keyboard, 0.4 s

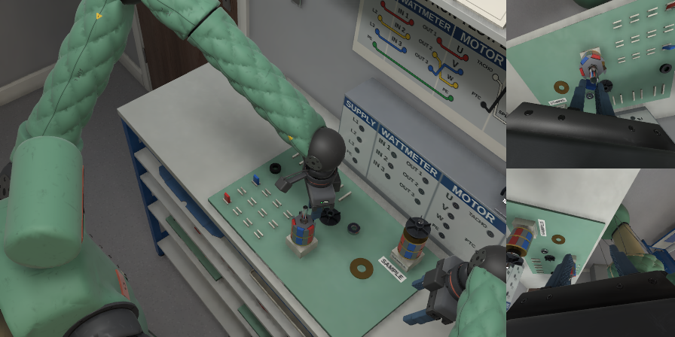R 310 1035 493, -42 89 17, -38 0 -93, 68. L 135 1080 742, 0 100 0, -14 0 99, 18. Camera 1246, 0 78 62, 100 0 0

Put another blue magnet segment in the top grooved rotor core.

R> d1 w1 L> f3 x2
